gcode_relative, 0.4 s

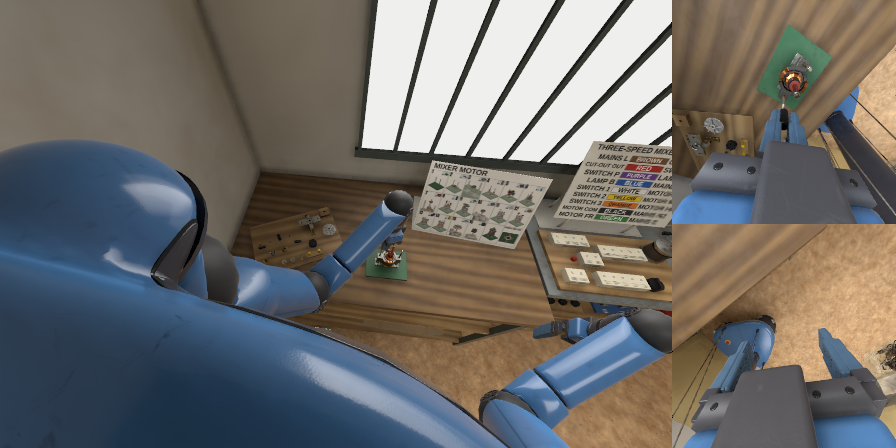R 452 -441 201, 0 0 -100, 0 -100 0, 94. L 508 85 176, 0 0 -100, -73 -69 0, 13. Base. Head 30 58. Camera 90 34 921, 46 27 -85, 50 -87 0

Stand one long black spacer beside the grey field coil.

T2 G91 G1 X0.3 Y0.2 Z-9.7 A0.0 B0.0 C0.0 S0.0
